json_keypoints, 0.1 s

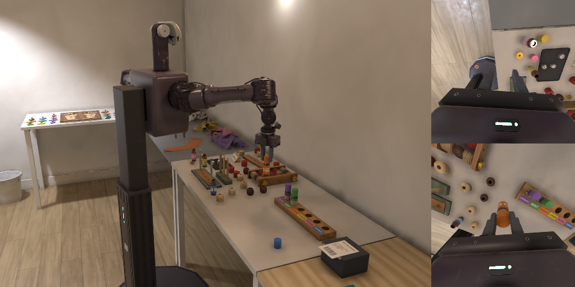R 461 -263 215, 1 1 -100, 37 -93 -1, 28. L 334 389 190, 0 0 -100, 94 -35 0, 40. Base. Camera -637 -1522 809, 52 80 -30, 84 -54 0
{"right": {"points": [459.4, -264.6, 334.8, 451.9, -241.2, 215.0, 469.6, -285.6, 214.7]}, "left": {"points": [333.7, 389.4, 309.8, 361.7, 379.0, 189.8, 305.7, 399.6, 189.8]}, "base": [0.0, 0.0, 0.000]}

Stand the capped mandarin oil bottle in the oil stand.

{"right": {"points": [464.1, -325.3, 350.7, 464.4, -314.0, 230.8, 472.1, -332.4, 230.7]}, "left": {"points": [333.6, 388.3, 310.3, 361.6, 377.9, 190.4, 305.6, 398.5, 190.3]}, "base": [-0.1, -0.1, 0.000]}
